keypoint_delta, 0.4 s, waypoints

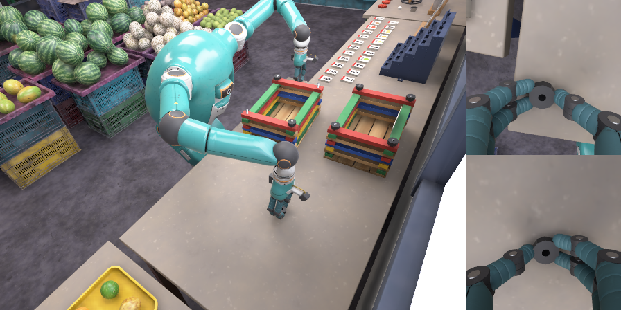R 78 765 533, -1 100 0, -63 -1 -78, 19, tips 0 -18 144, 12 18 146, -12 19 146. L 253 765 1298, -1 100 1, -46 0 -89, 20, tips 0 19 145, 12 -18 146, -12 -18 146. Base. Camera 1585, -7 69 72, 99 10 0

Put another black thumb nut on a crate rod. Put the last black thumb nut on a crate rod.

R497466514488499490511499509t500509497i500493498m500492497 L502464489510500513491500489t500493498i500505499m500506499
